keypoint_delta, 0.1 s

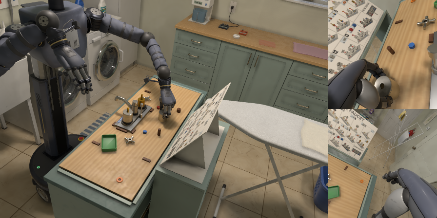R -250 515 827, 0 100 0, 83 0 -55, 96, tips 15 -12 123, 21 106 124, 4 106 125, -13 107 122, -28 104 102. L 105 864 1166, 0 100 0, -35 0 94, 45, tips 15 -16 124, 24 -76 126, 6 -77 125, -10 -43 56, -22 -42 51. Base. Camera 1774, 7 58 81, 99 -12 0

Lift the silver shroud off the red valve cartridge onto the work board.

R500500500 L500503500499500504502500496t500502500i500498500m500498500r500500500l500500500 B500500500
